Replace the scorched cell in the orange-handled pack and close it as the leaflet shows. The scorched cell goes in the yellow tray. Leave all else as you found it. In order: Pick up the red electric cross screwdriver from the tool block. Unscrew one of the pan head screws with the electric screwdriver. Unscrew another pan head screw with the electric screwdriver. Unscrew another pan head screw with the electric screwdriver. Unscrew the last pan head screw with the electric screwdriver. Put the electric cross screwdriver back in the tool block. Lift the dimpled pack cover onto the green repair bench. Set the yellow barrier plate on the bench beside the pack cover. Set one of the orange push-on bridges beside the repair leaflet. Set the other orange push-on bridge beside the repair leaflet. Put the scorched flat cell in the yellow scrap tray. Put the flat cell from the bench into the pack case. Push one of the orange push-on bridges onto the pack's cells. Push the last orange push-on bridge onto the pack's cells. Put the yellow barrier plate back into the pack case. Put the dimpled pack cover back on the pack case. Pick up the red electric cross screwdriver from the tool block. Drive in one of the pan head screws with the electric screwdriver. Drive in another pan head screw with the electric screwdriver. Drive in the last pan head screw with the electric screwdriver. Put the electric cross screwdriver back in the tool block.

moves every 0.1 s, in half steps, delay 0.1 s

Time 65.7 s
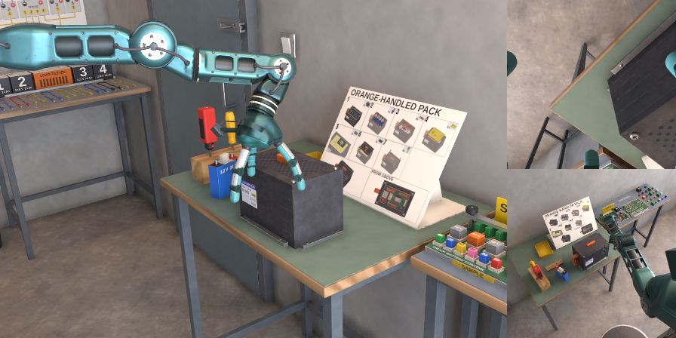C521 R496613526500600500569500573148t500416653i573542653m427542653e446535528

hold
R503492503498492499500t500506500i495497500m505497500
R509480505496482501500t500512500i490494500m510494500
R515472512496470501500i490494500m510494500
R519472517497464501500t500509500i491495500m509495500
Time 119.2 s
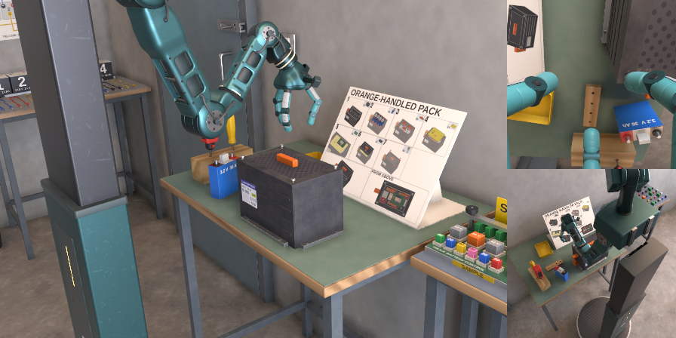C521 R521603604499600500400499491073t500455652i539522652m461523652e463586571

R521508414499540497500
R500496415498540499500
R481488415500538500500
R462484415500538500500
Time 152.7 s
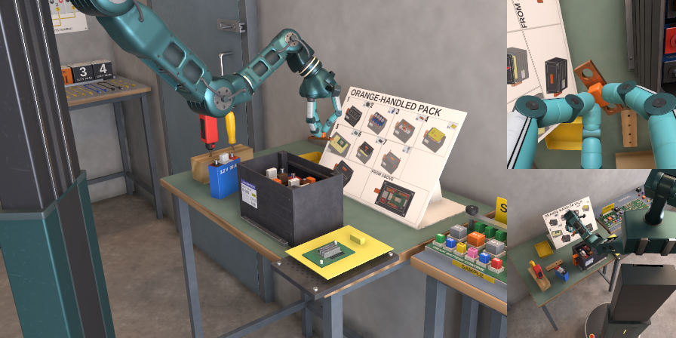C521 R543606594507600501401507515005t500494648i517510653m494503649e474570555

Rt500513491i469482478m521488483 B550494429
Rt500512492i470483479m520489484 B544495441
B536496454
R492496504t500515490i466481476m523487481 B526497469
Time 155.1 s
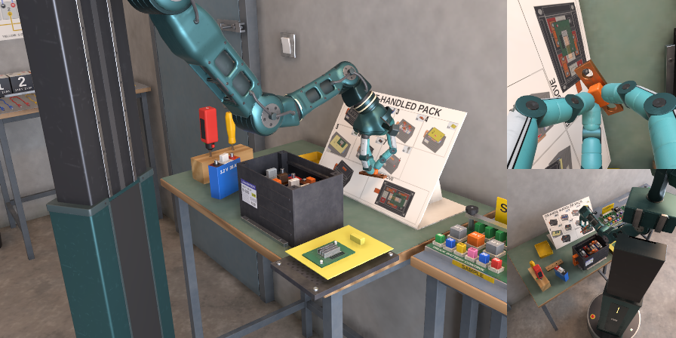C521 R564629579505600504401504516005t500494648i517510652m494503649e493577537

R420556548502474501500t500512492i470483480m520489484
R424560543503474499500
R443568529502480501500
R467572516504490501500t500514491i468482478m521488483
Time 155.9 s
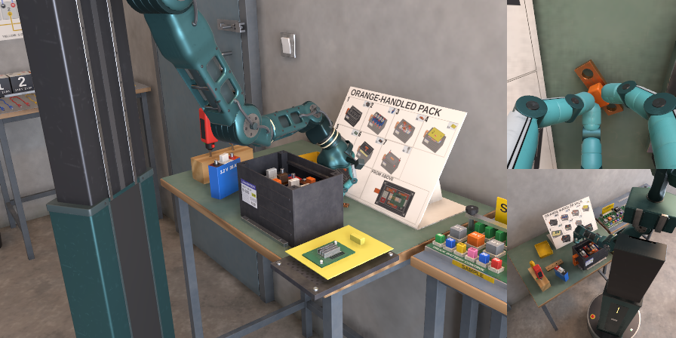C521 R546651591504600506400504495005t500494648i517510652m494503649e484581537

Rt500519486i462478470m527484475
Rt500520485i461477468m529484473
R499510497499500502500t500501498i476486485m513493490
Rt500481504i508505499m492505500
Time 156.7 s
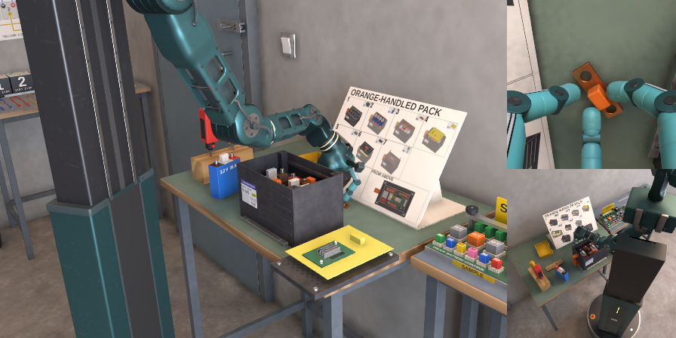C521 R545653590503600506400503496027t500476652i523514650m488507647e484581537

R500498500t500497500i502501502m486508504
Rm489506505
Rt500503500
Ri499499500
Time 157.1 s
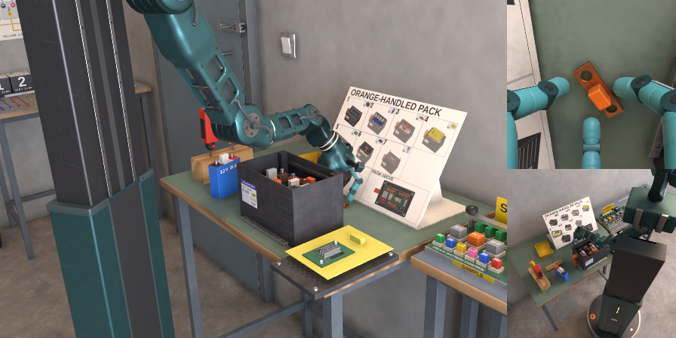C521 R545653590503600506400504495047t500468653i528516652m474515651e484581537

Rt500501500m500500501
hold
hold
R500474500t500502500i499499500
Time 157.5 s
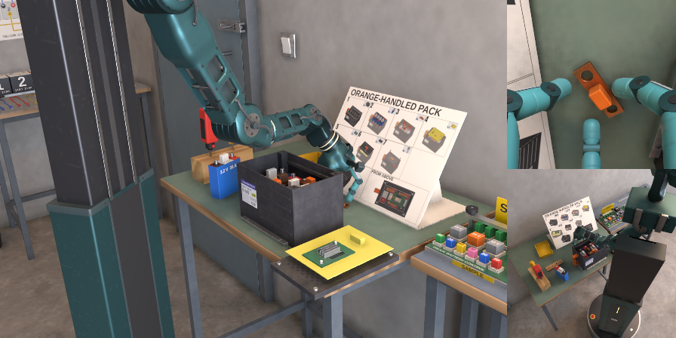C521 R546653590503600506400504495046t500469653i527516652m473516652e484581537

R500448500t500507498i492496498m507496498
R498420499t500501500i499499500m502499500
R497404497t500505498i494496498m507496498
R497392497499498502500t500497501i502501501m498501501
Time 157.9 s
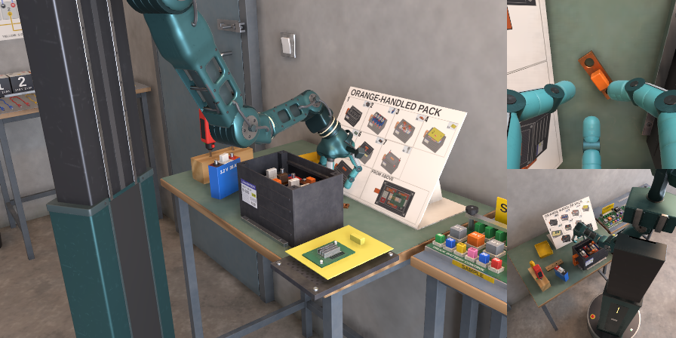C521 R545638590504600506400504496038t500473652i524514652m477514652e482582536

R493392495497496503500
R486394491497492503500t500497501
R477398486497490503500
R457416470495482502500
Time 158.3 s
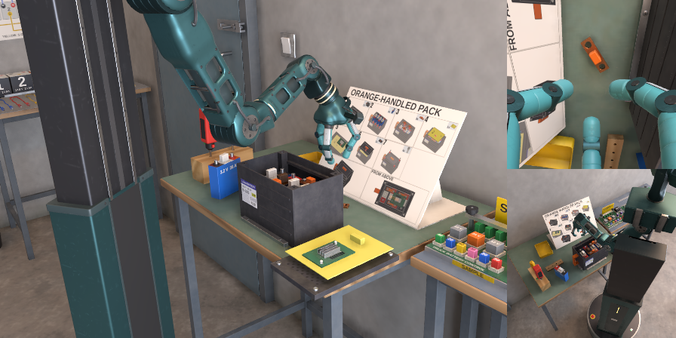C521 R543619589502600506400503492041t500471652i525514652m475514652e483581536

R437438457494472504500
R420464445494468504500
R413480440494468504500
R409492439494468504500
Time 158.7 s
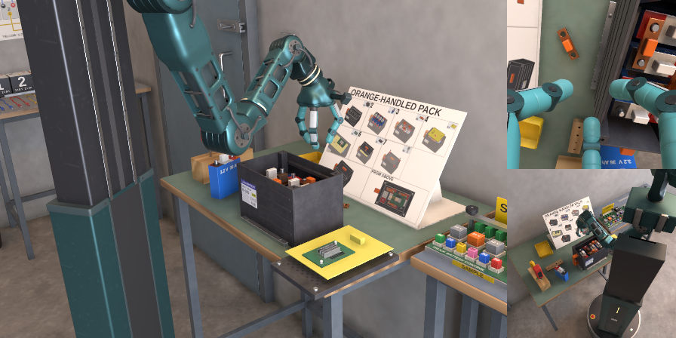C521 R530607580500600503404501473041t500471652i525514652m475515652e479585532

R409500439495468507500
R411508439495470507500
R414516443494472506500
R434528458494478506500
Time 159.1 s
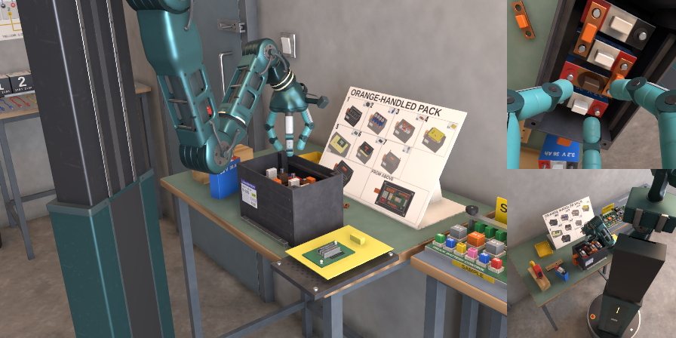C521 R509608566497600499413497451041t500471652i525514652m475515652e465591517

R459536473495488507500
R483528488
R497512497499498502500
R501502503
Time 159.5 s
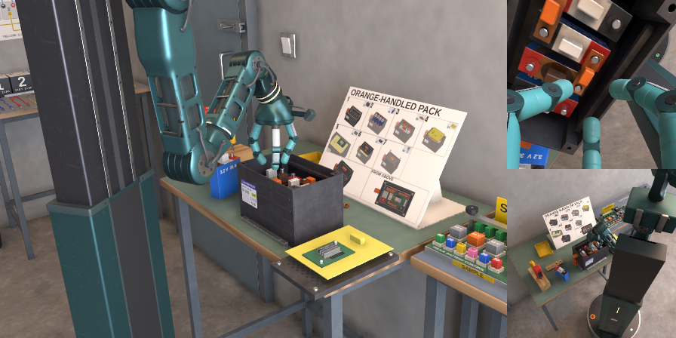C521 R504613562494600496416493446041t500471652i525514652m475515652e460592511

hold
Rt500503500i498499500m502499500
Rt500505500i496498500m504498500
Rt500505500
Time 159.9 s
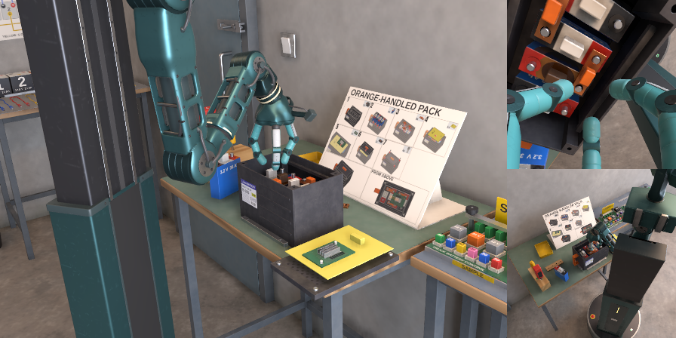C521 R504613562494600496416493446039t500472652i524514652m475514652e460592511

Rt500505500i496498500m504498500
Rt500503499i496498499m504497499
Rt500513494i484491492m517490492
Rt500503499i497498499m504498499
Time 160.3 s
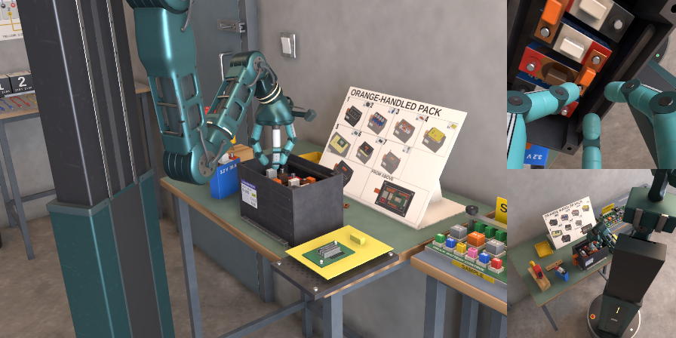C521 R504613562494600496416493446023t500480651i517510651m483510651e460592511

Rt500510496i488493494m512493494
R500502500t500494503i507504504m492504504
R501520498t500494503
R503538499
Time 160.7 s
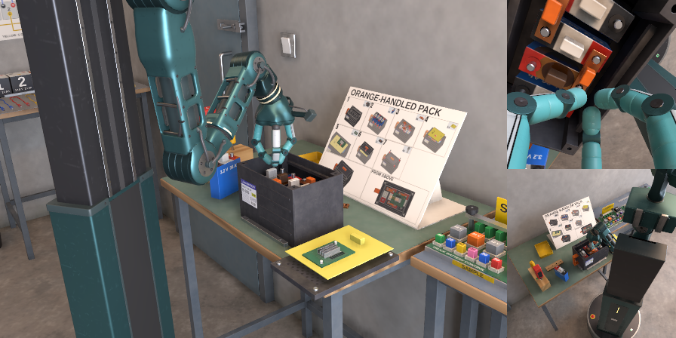C521 R504614562494600497416493446019t500481651i515509651m485509651e460592510

R501548498
R500544500
R500538500
R500530500500500500500
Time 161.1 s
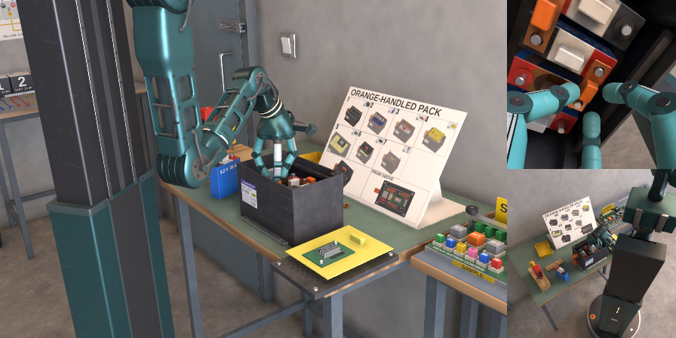C521 R504622562494600496416493446027t500478653i519511652m481511652e458592507

R500518500
hold
hold
R498500499t500503500i499499501m502499501
Rt500506500i497498501m504498501
